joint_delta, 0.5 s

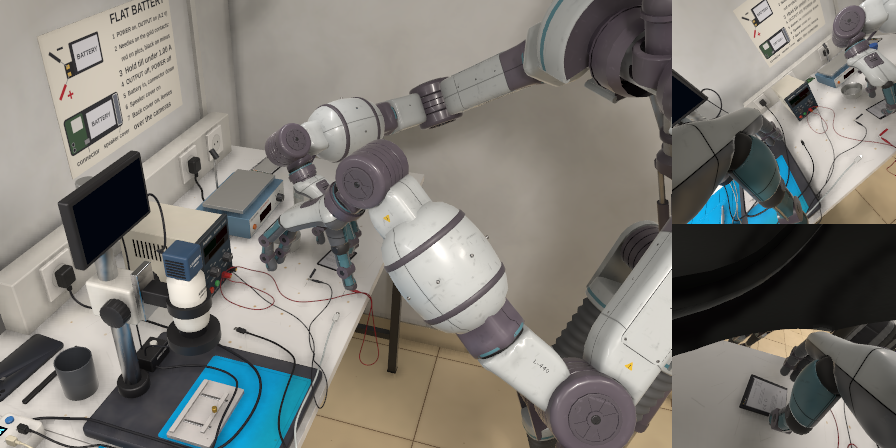R joints 41 53 -30 97 95 -98 -98, 526 -346 53, 0 3 -100, -57 82 2, 60, tips 21 18 153, 30 98 155, 6 99 155. L joints 54 16 -31 114 38 -95 5, 653 -20 234, 0 0 -100, -73 69 0, 119, tips 21 14 152, 30 -130 154, 6 -130 154. Torso joints 516. Base. Camera 842 832 872, -22 -82 -53, -97 26 0

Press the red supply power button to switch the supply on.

R448498563506520623639501t500500500i500500500m500500500 Lt500500500 B500500500
